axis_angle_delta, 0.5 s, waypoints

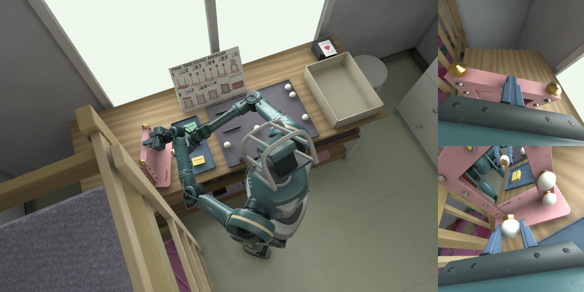R 583 -37 148, 60 58 -56, 47 -81 -34, 35. L 696 26 286, 77 36 -52, 44 -90 2, 0. Base. Camera -21 467 1800, 22 -35 -91, -90 -43 -6

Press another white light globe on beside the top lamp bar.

right position: 2.9 -9.1 6.6; rotation: 0.98 0.15 0.10 5.5; gripper: 0.1
left position: 0.1 0.4 -2.6; rotation: -0.18 0.98 0.12 3.5; gripper: 0.0
